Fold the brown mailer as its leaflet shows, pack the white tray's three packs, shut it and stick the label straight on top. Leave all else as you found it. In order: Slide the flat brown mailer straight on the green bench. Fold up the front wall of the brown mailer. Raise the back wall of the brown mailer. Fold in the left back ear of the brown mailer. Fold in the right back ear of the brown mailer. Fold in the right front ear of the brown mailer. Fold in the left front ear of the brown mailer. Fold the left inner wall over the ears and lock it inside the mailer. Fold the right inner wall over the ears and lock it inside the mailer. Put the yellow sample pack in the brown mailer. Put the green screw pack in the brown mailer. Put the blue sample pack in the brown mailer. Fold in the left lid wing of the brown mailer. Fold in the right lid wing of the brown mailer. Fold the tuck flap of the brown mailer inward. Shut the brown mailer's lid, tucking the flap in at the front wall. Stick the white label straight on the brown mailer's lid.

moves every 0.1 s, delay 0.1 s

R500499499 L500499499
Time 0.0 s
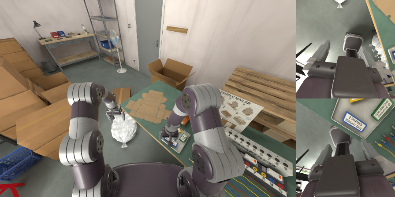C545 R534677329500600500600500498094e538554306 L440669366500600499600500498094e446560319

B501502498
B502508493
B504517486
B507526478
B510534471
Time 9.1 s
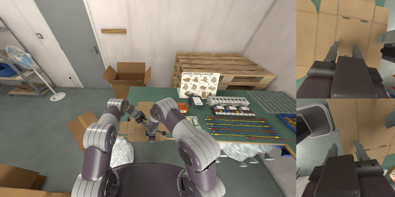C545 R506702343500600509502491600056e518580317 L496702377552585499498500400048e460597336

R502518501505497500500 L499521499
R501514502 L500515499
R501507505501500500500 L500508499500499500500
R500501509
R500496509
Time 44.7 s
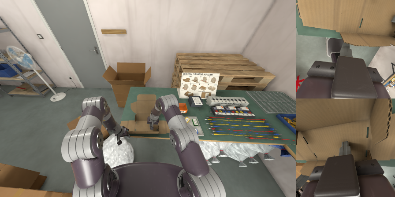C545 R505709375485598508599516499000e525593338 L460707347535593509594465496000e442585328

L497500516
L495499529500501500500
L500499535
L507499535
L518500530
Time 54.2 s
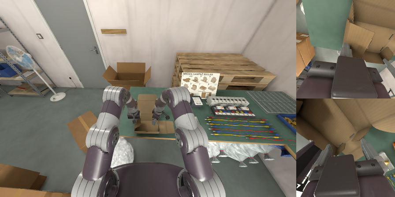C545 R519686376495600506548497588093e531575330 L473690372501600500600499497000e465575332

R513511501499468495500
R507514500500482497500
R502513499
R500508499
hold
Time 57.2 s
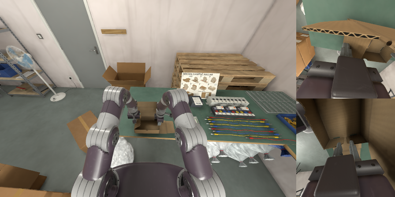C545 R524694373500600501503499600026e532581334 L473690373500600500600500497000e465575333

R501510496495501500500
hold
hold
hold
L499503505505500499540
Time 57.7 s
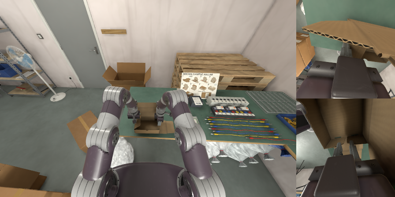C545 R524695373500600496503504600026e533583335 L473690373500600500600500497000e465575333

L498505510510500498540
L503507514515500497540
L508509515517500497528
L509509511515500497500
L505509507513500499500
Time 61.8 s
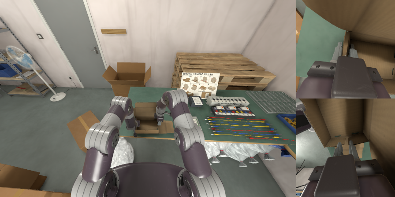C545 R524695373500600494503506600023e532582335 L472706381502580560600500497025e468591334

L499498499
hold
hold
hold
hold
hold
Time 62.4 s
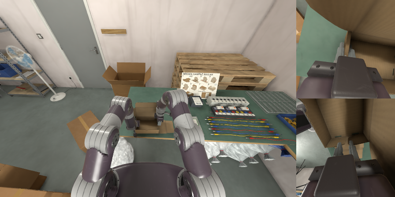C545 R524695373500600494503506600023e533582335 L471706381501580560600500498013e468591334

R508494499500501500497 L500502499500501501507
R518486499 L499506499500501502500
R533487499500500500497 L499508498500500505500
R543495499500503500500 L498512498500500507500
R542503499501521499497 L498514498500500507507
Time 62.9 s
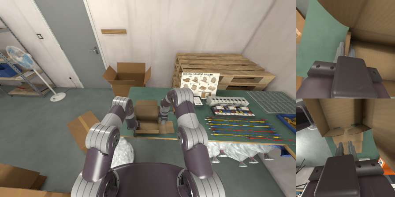C545 R534691373500600494503506600018e538579335 L471707382499579561600504497014e469592335

R535509500501539498500 L498515498499499508500
R530511500501548497497 L498516498500499506507
R529511500502550497500 L499516499
R529510500502550497497 L499515499501499503507
R529510500502550498500 L499514499502499503500
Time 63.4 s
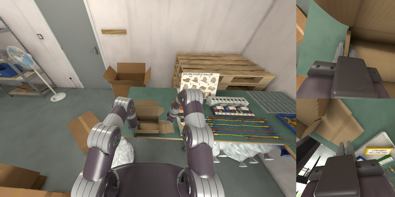C545 R552696373500600497570502571007e550581336 L471708383495581559599509496017e470593335

R529512500502550499497
R527515500502548499500
R517522501501535499500
R506527501500520499500
R501520500500508500500
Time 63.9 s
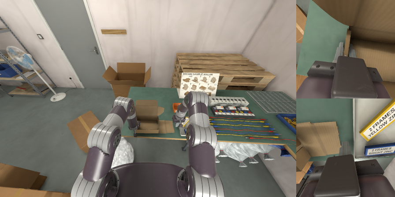C545 R564705372500600499600500501000e559587338 L470708382494581559599510496016e470593335

R499507500501502500500
hold
hold
hold
hold
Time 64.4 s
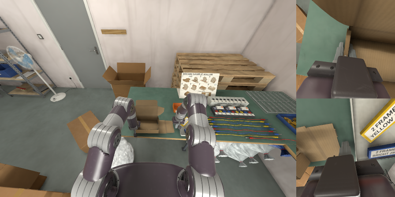C545 R564708372500600500600500497000e559591339 L471708382494581558599510496017e470593335

R500500502
R500500503
hold
hold
hold
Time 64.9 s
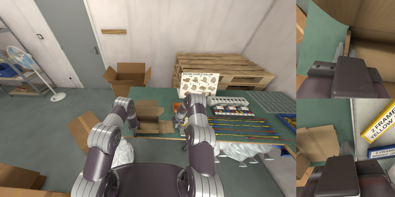C545 R564708373500600500600500497000e559591339 L470708382494581558599510496017e470593335

L500509500503499499500
L501506500503499496500
L501504500503499494500
L501502500504500493507
L501502500504501495500
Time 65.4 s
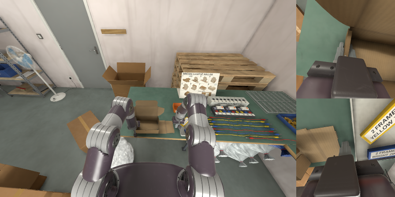C545 R564708372500600500600500497000e559591338 L471708381499582558600503498015e469592334

L500503500503501498507
hold
hold
L499503500503500500507
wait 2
R497504497 L498503499503500500490
R494508496
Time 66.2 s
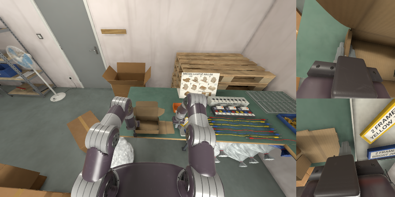C545 R564708372500600500600500497000e559591338 L471708381502581558600500497014e467592334

R492506497 L498504500502500500500
R492502498
R492501499
R494500499
R496499499500500502500
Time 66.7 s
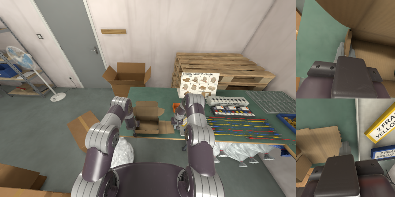C545 R561710371500600500600500497000e557592339 L471708382502581558600500497013e467592335

R497497499501500505500
R497495499502500508500 L499503500
R496493499503500511500
R495490498504501513500
R493488498505501515500
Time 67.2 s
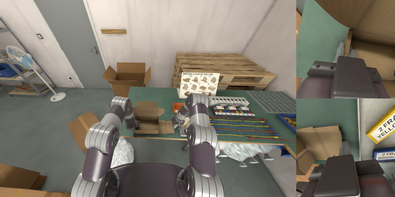C545 R560708371487599504599513497000e560590337 L471708381502581558600500497013e467592334

R489485499506501518500
R484484499506502519500
R479485499506502520500
R476488498506502520500
R476494500506502517500
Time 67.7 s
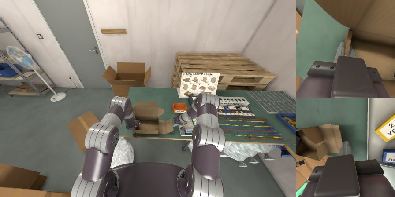C545 R554700371457589516590544497000e569587333 L471708382502581558600500496013e466592335

R477501500504502513500
R480515499502501508500
R482524498
R483517497499499497500
R488499501498499492500
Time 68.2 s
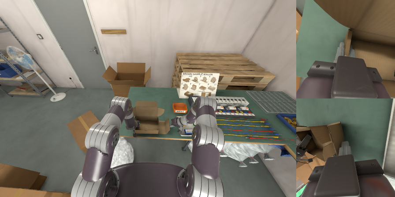C545 R546704372445581521582557497000e570594335 L471708382502581558600500496013e466592335

R489485500496498488500
R487480500495497485500
R483479500494497482500
R480479500494498481500
R476479501494498481500
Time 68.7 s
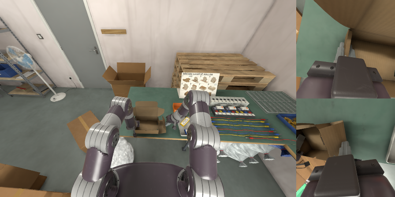C545 R539697372467594511594534497000e557583335 L471708382502581558600500496013e467592335

R474479502494499481500
R473480502494499481500
R476481502495499482500
R486487502497500488500
hold
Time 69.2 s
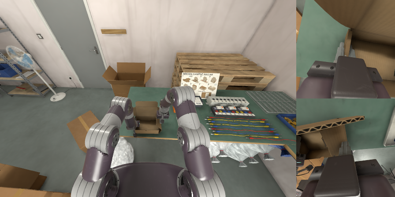C545 R527688372496600500600504498000e536575331 L471708381502581558600500497013e467592334

R500498500
hold
R499499500501500500540
R498501503505500501540
R495503506510500502540
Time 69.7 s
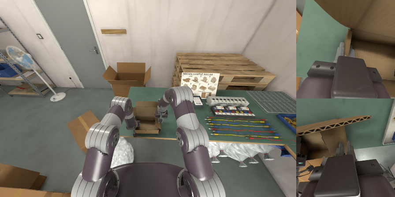C545 R526686372500600501600500497028e534574331 L471708381502581558600500497013e467592334

R490511510515500504528
R484518513518499505500
R486520511518499504500
R488518507517499504500
R493518505517499504500
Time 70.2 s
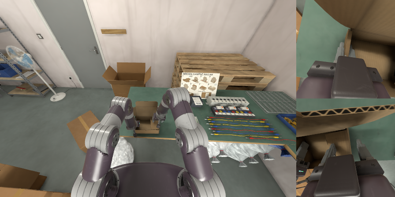C545 R520694378494596528600507499068e532576331 L471708381502581558600500497013e467592334

R500520505518498504500
R507520504518499502500
R512518503516501499500
R512512501511501497500
R507506500
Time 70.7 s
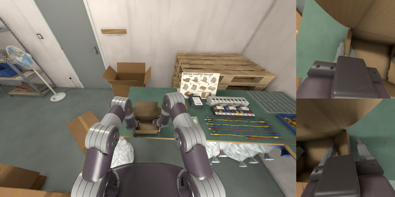C545 R522703381491583555600509502068e531587335 L471708381502581558600500497013e467592334

hold
hold
R501500499500501499460
R500500499502504497460
R500499499504506496460
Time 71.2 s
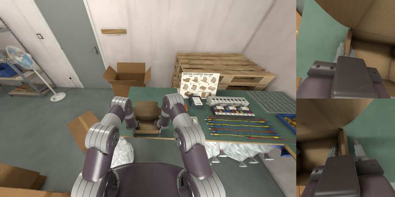C545 R523704381493582557600507502038e531589336 L472708382502581558600500497013e467592334

R503500498503504494470
R503500499501502494500
R502502499
hold
hold
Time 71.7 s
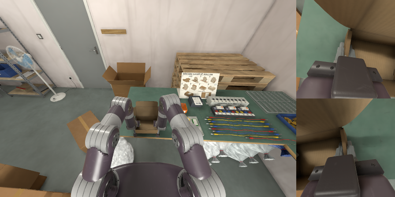C545 R523703381501580560600502497014e526590335 L471708382502581558600500497013e467592335

hold
hold
hold
R500505499499500498507 L499501500502500500507
R500508499500500497500 L500500500
R501511499500500495500
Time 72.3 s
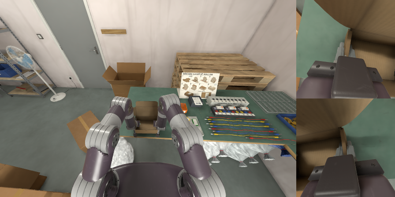C545 R523704381503580560600499497013e525590335 L471708382502581558600500497013e467592335

R501514499500500493507
R502515499499500492500 L500499500
R502514498499500492507
R501514499
R500514499501500496507
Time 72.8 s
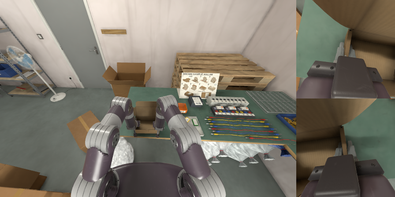C545 R524706381509580559600491497017e523592336 L472708382502581558600500497014e467593335

hold
hold
R500512500502501497500
hold
R500512500
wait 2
R499509500502501500500
R499506500502501503500
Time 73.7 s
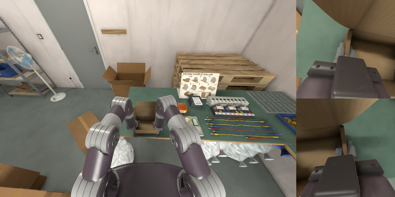C545 R524706381509581558599490498017e523592336 L471708382502581558600500497014e467593335

R498503500503501506500
R498501500503500507507
R498500500503499505507
R499501500503499502507
R499501500502499501507
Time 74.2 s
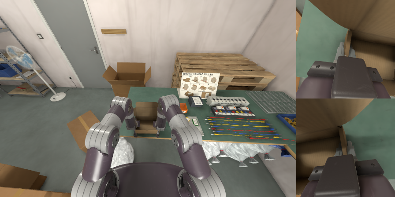C545 R523706380503581558600499496014e525591335 L472707381502581559600500497014e468592334

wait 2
L500500501502500500500
hold
R500502500
hold
R500501500501499500540 L500500500501500500526
R500497499501498502500 L499497498501501498500
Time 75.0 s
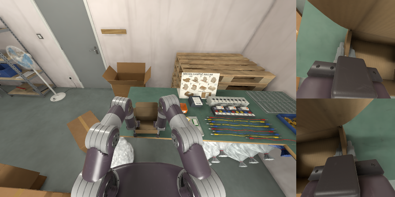C545 R523706380502581559600500497014e526592335 L472708381502581559600500497014e468592334

R500492497500496505500 L498493495500502497500
R499487496497495507500 L498488494497503496500
R499484494494495507500 L500485493494503496500
R500482494489497504500 L500483493489502498500
R501481493484500500500 L500481493484500500500
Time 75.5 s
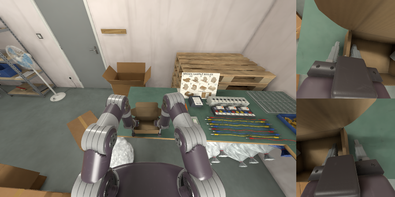C545 R523702379492583555600509502054e531586334 L471703379508583555600494494040e464587332

R501479493482501497500 L500480493482499502500
R500478493482501496500 L500479492482499503500
R499477492482501496500e500489494 L500477492482500503500e501479500
R499476493482502496500e500487494 L501476492481500502500e501488502
R500476492482501496500e499494497 L501478491482499502500e500488499
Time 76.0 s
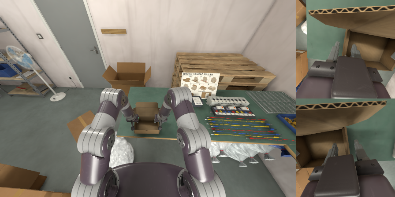C545 R523691375494596527600506499054e533574329 L471693376505596528600496495040e463574330

R502477490483501497500e501493497 L498477491483499502500e501495499
R520482490489502498500e501496498 L483481495488500502500e490495500
R541490493495504499500e525494500 L465486503494500501500
R552498499498509501500e533500504 L455490506496500501500
R554504506498516501500e534507508 L453490508
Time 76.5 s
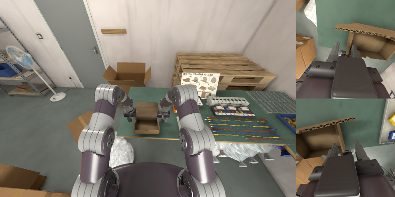C545 R532682371499600505600501494054e538569327 L464683374501600504600499497040e458570329

R555508511498520500500e533513510 L453491508498500501500
R554509513499522500500 L455491507498500501500
R554509513499523499500 L470494504
R554508513499523499500 L488497501
R554508514499522499500
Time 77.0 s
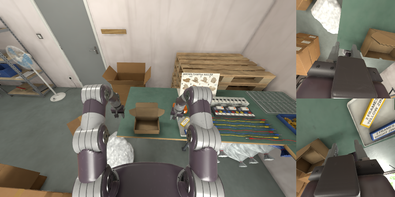C545 R560686376499600502592502461054e556575331 L442679378501600500600499497040e446570330

R554509514499522500500 L501499499
R554510514499523499500
R552509513499522499500
R534505509500514499500
R512501503501506499500
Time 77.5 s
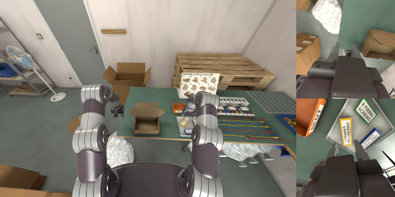C545 R588691383499600499569500428054e571589333 L441679378500600500600500497040e445570330

hold
R498499499
hold
hold
R500499499
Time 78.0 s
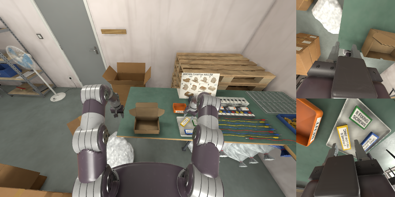C545 R592692384500600500565500424054e573591334 L441679378500600500600500497040e445570330

R500499498
hold
hold
hold
R495513498500499500500
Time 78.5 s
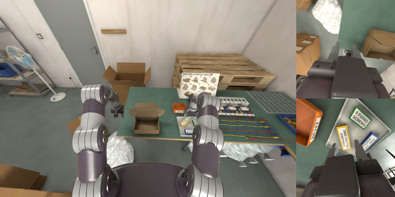C545 R592692384500600500565500424054e573590333 L441679378500600500600500497040e445570330

R492528496
R493534496500499500500
R496530497
R499523498
R500517498
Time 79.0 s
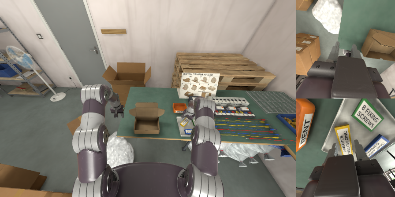C545 R589704383500600499566499425054e573599336 L441679378500600500600500497040e445570330

R500508499
R499502499
hold
hold
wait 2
R500498498
